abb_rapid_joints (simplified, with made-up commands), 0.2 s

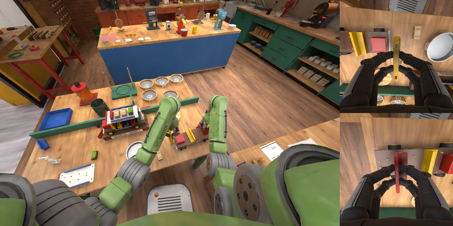R joints 14 -7 50 67 124 143 6, 484 -301 135, -1 1 -100, -24 97 1, 2, tips 18 -8 146, 18 10 146, -18 11 146, -18 -7 146. L joints -34 -7 60 65 105 165 63, 430 -38 204, -1 0 -100, -24 97 0, 5, tips 18 10 145, 18 -11 146, -18 -11 146, -18 10 146. Torso joints 840. Base. Camera 108 -8 838, 60 -6 -80, -9 -100 0
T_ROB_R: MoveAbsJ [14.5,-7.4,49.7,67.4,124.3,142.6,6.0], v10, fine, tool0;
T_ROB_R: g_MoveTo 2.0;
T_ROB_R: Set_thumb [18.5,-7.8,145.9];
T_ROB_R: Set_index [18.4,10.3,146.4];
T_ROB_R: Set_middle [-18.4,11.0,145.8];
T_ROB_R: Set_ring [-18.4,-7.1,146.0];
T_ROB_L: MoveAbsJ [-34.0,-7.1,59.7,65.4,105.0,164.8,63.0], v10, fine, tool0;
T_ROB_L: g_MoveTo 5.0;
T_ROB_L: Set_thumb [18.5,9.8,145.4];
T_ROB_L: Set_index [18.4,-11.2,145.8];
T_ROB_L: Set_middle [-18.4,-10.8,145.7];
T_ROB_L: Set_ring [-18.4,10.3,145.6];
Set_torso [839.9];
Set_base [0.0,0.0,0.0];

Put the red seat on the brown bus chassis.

T_ROB_R: MoveAbsJ [14.8,-6.2,45.0,68.6,128.1,138.0,9.5], v150, fine, tool0;
T_ROB_R: g_MoveTo 0.0;
T_ROB_R: Set_thumb [18.5,19.3,128.8];
T_ROB_R: Set_index [18.4,-31.4,115.8];
T_ROB_R: Set_middle [-18.4,-30.0,117.2];
T_ROB_R: Set_ring [-18.4,30.9,117.9];
T_ROB_L: MoveAbsJ [-34.3,-7.8,60.3,65.6,104.7,165.1,63.0], v20, fine, tool0;
T_ROB_L: g_MoveTo 0.0;
T_ROB_L: Set_thumb [18.4,-17.2,128.6];
T_ROB_L: Set_index [18.4,29.5,116.5];
T_ROB_L: Set_middle [-18.4,28.6,117.5];
T_ROB_L: Set_ring [-18.4,-28.6,118.7];
Set_base [0.4,0.0,0.0];
